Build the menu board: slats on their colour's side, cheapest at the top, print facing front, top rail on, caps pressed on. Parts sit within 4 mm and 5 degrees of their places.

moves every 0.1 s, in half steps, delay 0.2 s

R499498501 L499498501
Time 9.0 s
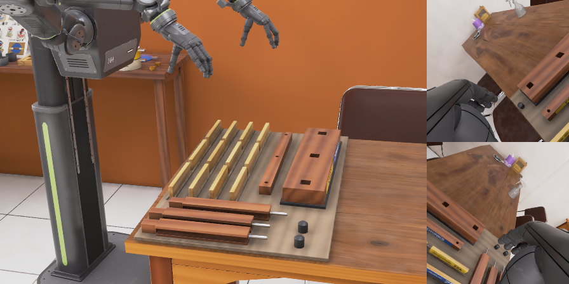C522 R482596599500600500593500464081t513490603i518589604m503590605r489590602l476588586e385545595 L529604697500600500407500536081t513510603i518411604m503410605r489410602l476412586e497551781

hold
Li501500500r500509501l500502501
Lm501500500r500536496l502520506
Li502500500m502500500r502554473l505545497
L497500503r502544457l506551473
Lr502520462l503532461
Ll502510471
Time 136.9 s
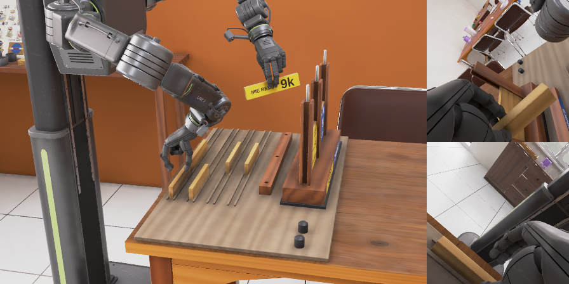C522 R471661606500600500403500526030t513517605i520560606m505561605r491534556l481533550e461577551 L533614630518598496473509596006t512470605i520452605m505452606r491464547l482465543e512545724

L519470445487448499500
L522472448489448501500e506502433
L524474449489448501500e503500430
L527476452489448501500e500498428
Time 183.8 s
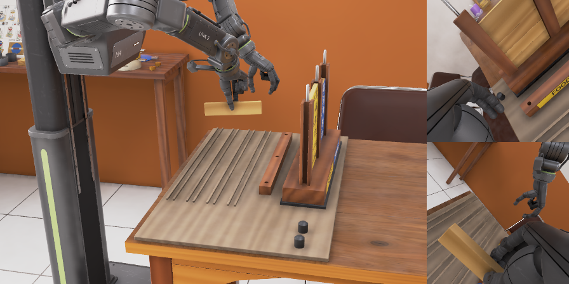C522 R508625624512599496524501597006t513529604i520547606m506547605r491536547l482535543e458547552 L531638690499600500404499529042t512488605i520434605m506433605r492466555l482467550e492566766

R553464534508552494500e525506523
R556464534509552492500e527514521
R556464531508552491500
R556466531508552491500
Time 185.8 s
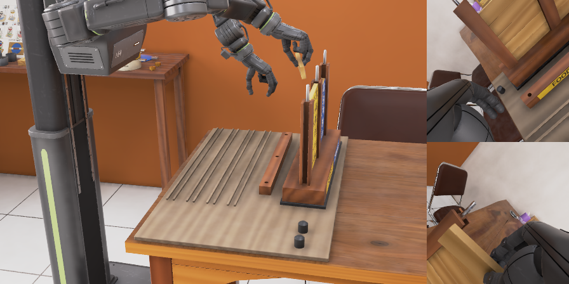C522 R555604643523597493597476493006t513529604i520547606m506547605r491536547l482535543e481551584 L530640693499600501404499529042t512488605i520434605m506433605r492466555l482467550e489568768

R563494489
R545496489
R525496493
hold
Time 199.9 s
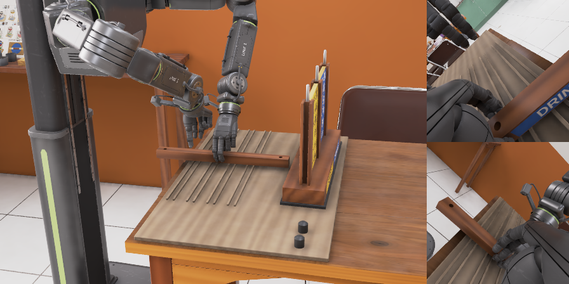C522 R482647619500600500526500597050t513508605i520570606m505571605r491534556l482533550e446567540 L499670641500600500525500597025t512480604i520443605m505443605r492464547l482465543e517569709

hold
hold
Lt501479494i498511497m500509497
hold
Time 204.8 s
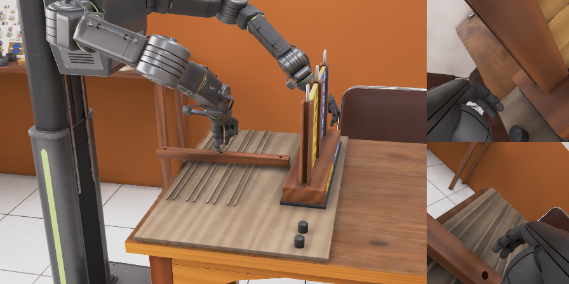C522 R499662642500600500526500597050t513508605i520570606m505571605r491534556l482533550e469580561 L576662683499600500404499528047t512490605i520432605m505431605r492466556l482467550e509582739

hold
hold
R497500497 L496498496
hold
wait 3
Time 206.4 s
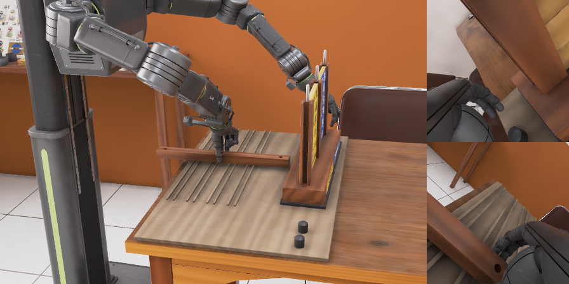C522 R499670642500600500525500597035t513515605i520562606m505563605r491534556l482533550e469585562 L576662683499600500404499528047t512490605i520432605m505431605r492466556l482467550e509582739

Rt500505500i500499500m500495500
Rt500502500i500498500m501500500
R497494500t500510498i500494499m500497499r500500499l500500499
R497470500t501518495i499490497m500494497r500500497l500500498
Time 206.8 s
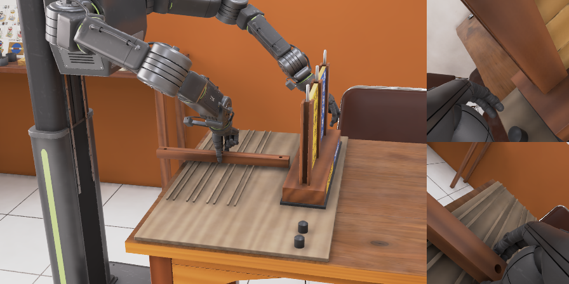C522 R499670642500600500525500597027t513518605i520558606m505557606r491534556l482533550e469585563 L576662683499600500404499528047t512490605i520432605m505431605r492466556l482467550e509582739

R497440500500502500500t502522493i499488496m499491496
R503412497501510499500l501500498e493450478
R508400497500522500500t503522493i498487496m500489496r500500498l501500498e490448475
R517400493500534500500r500500498
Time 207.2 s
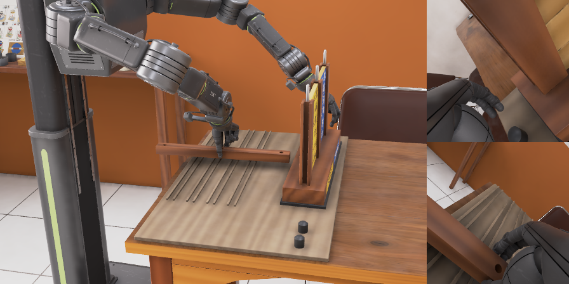C522 R499665642500600500526500597025t512520604i520557606m505557605r491534553l482533548e469583562 L576662683499600500404499528047t512490605i520432605m505431605r492466556l482467550e509582739

R521410492500542500500r500500498l500500498
R528418490501546499500
R531422490501550499500m499490497r500500498l500500498
R533422487500550500500
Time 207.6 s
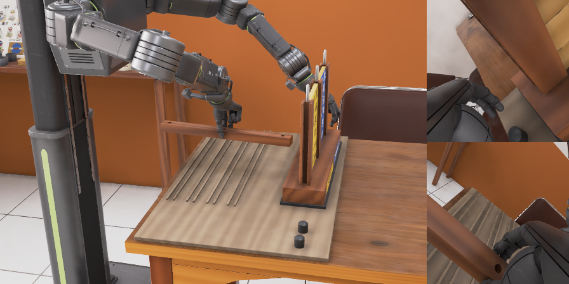C522 R502650641500600500542500591025t513520604i520557605m506557605r492534551l482533546e467576557 L576662683499600500404499528047t512490605i520432605m505431605r492466556l482467550e509582739

R536424487500552500500
R537424485500550500500r500501498l500501499
R539424486501550499500
R540424485501550499500e507466507
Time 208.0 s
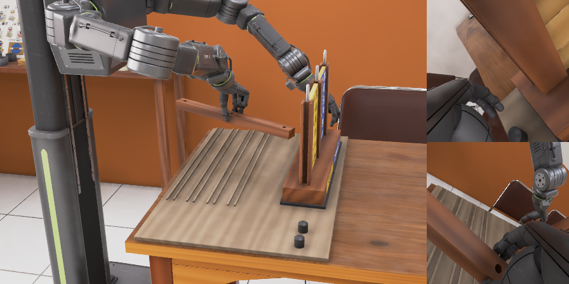C522 R508638639500600500565500576025t513520604i520557605m505557605r492534549l482533544e465574555 L576662683499600500404499528047t512490605i520432605m505431605r492466556l482467550e509582739

R543424485500552497500e512464511
R546424485499552499500
R550424483500550500500
R551424481500550500500
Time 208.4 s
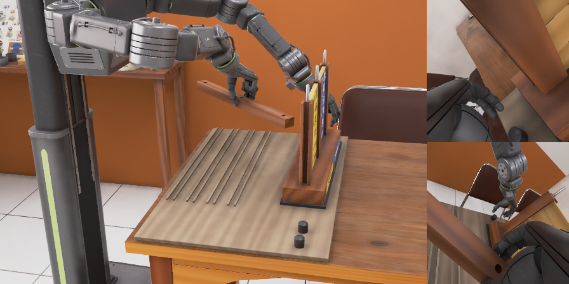C522 R515627637500600500584500555025t513520604i520557605m505557605r492535548l482534543e465569555 L576662683499600500404499528047t512490605i520432605m505431605r492466556l482467550e509581739

R554424481500550500500
R555424480500550500500
R558424480499550499500e522454533
R560424481500550497500e521436540
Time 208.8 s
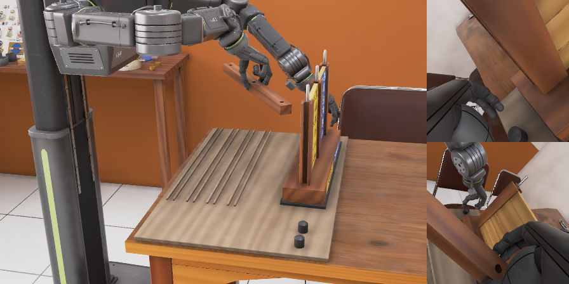C522 R523615634500600500595500530025t513520604i520557605m505557605r492535548l482534543e468564558 L576662683499600500404499528047t512490605i520432605m505431605r492466556l482467550e509582739

R563424481499552499500e518418546
R565424478500552500500e514408553
R569422476500550500500e512406562
R578430473500546497500e512416567
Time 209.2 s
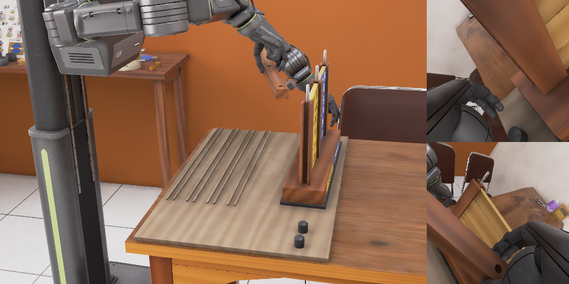C522 R533604631500600500600500503025t513520604i520557605m505557605r492535548l482534543e471555563 L576662683499600500404499528047t512490605i520432605m505431605r492466556l482467550e509582739

R586440472500540497500e517440568
R590458471500530497500e523474561
R590476471e527502554
R582492471500510497500
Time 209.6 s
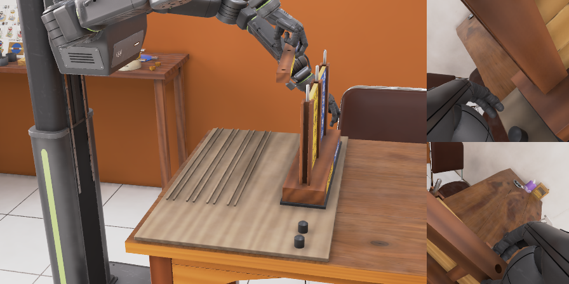C522 R546593627499600500598501478025t513520604i520557605m505557605r492535548l482534543e473541573 L576662683499600500404499528047t512490605i520432605m505431605r492466556l482467550e509581739

R569502476
R544504483
R522502490
hold
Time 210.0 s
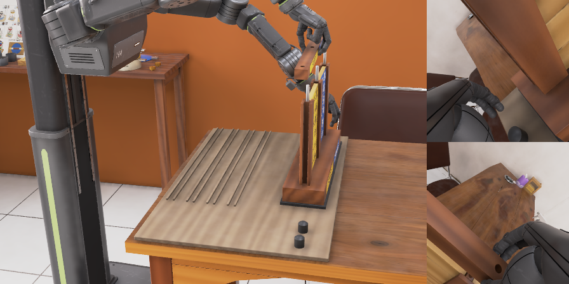C522 R559592623500600500596500472025t513520604i520557605m505557605r492535548l482534543e477542580 L576662683499600500404499528047t512490605i520432605m505431605r492466556l482467550e509582739

hold
hold
hold
R499504499
R499508499499500501500
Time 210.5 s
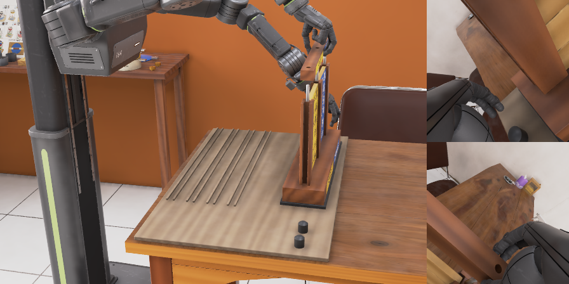C522 R561592622500600500596500472025t513520604i520557605m505557605r492535548l482534543e478543582 L576662683499600500404499528047t512490605i520432605m505431605r492466556l482467550e509582739

R497512497497500500500
R496512499496500502500
R496512499
R496512499
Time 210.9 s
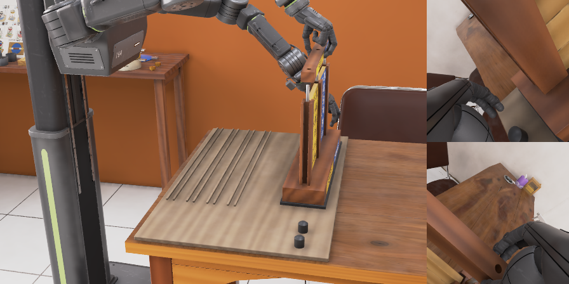C522 R562594622500600499596500472025t513520604i520557605m505557605r492535548l482534543e478544582 L576662683499600500404499528047t512490605i520432605m505431605r492466556l482467550e509582739

R497508497
hold
Rt504522493m499489495r500501499l500501499
hold
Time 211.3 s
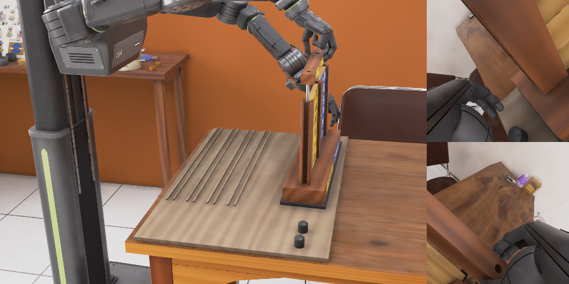C522 R562596622499600498596500472025t513520604i520557605m505557605r492535548l482534543e479545582 L576662683499600500404499528047t512490605i520432605m505431605r492466556l482467550e509582739

hold
hold
Rt500522493m500491497r500501500
hold
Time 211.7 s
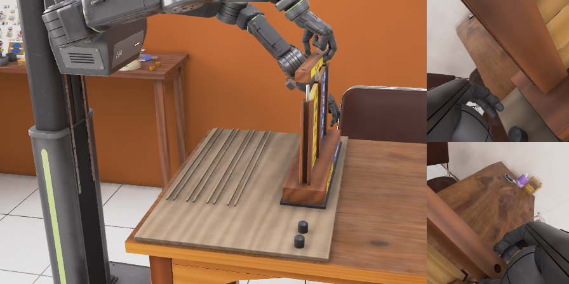C522 R562596622499600498596500472024t515519605i520557605m504556604r492535547l482535542e479545582 L576662683499600500404499528047t512490605i520432605m505431605r492466556l482467550e509582739

hold
R496496499500498500500
R494496498500496500500
R496496496501494501500
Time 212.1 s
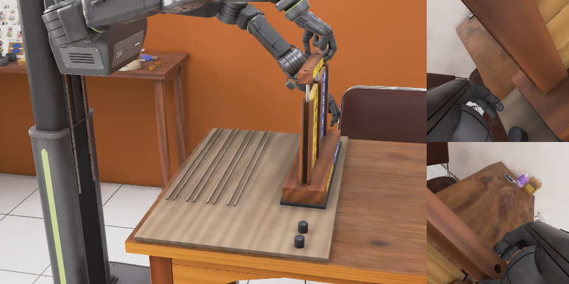C522 R562596622499600498596500472025t514519604i520557605m505556605r492536547l482535542e479545582 L576662683499600500404499528047t512490605i520432605m505431605r492466556l482467550e509582739

R496496496501494501500
R497498497503494500500
R497498497503494500500
R496498499503494500500
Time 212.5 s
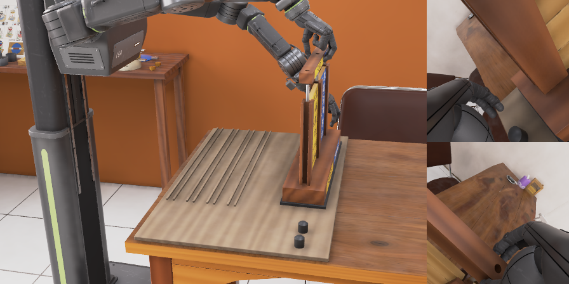C522 R562596622499600498597500475025t514519604i520557605m505556605r492536547l482535542e478545582 L576662683499600500404499528047t512490605i520432605m505431605r492466556l482467550e509582739

R497496497503494500500
hold
R497496497501496501500
Rt500522493
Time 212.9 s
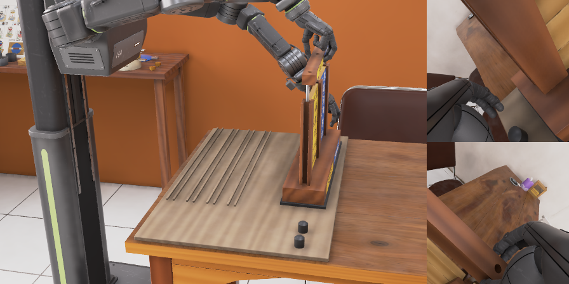C522 R562596622499600500597501478025t514519604i520557605m505556605r492536547l482535542e478546580 L576662683499600500404499528047t512490605i520432605m505431605r492466556l482467550e509582739

R496498499
hold
hold
R496498499500502500500
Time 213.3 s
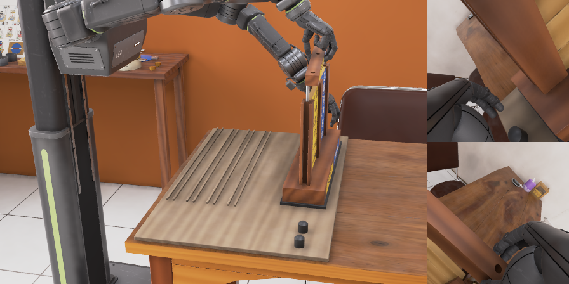C522 R562596622498600500598502479025t513519604i520557605m505557605r492536547l482535542e478546580 L576662683499600500404499528047t512490605i520432605m505431605r492466556l482467550e509582739

hold
R497498500501504499500
R497496500500504497500
R497496500499504499500
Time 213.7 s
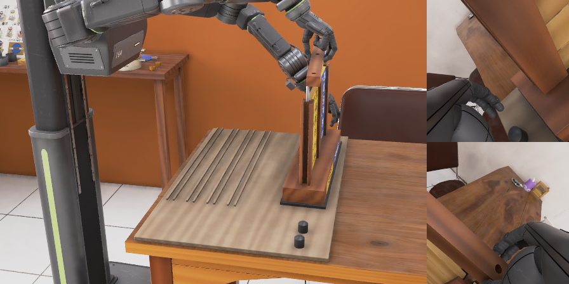C522 R562596622498600500598502479025t512519604i520556605m505557605r492536547l482535542e478546580 L576662683499600500404499528047t512490605i520432605m505431605r492466556l482467550e509582739

R497496500499506499500
R497498500
R497498500499506499500
hold
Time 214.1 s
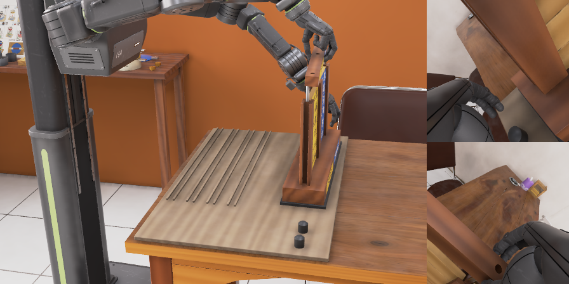C522 R562596622499600500597501477025t512519604i520556605m505557605r492536547l482535542e478546581 L576662683499600500404499528047t512490605i520432605m505431605r492466556l482467550e509582739

R496498499
hold
hold
R496498499
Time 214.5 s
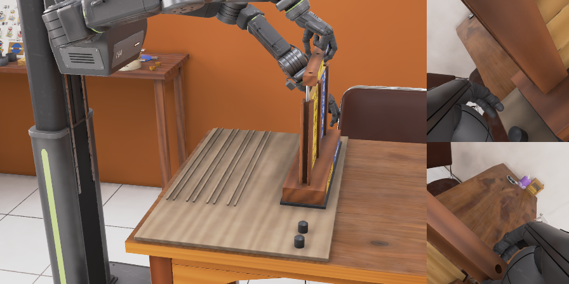C522 R562596622499600499597500474025t512519604i520556605m505557605r492536547l482535542e478546582 L576662683499600500404499528047t512490605i520432605m505431605r492466556l482467550e509582739

hold
hold
R496500499500502500500
R496502499500504500500
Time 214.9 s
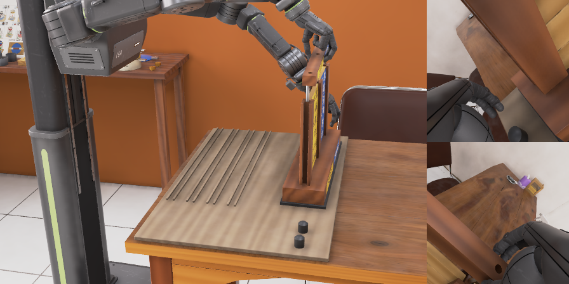C522 R562596622499600499597500474025t512519604i520556605m505557605r492536547l482535542e478546582 L576662683499600500404499528047t512490605i520432605m505431605r492466556l482467550e509582739

R496506499499506499500
R497508500
R497510500
R496512499
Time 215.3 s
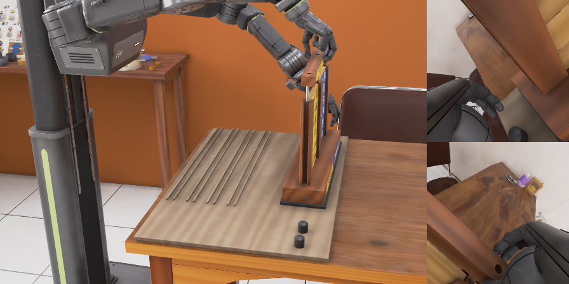C522 R562597622499600499596500472025t512519604i520556605m505557605r492536547l482535542e479546582 L576662683499600500404499528047t512490605i520432605m505431605r492466556l482467550e509582739

R496512499500500500500
R496512499
R497510497e505502507
R496510499
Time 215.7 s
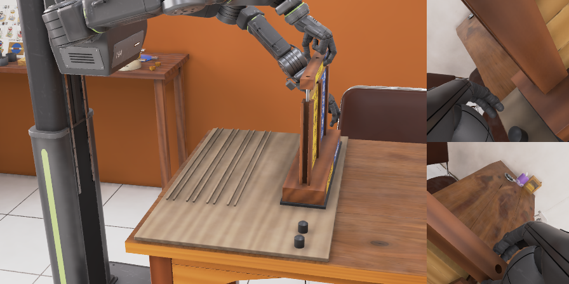C522 R562599622500600498596500471025t512519604i520556605m505557605r492536547l482535542e479547582 L576662683499600500404499528047t512490605i520432605m505431605r492466556l482467550e509582739

R496510499
R496512499t503522494m500489496
R497512497
R497512497
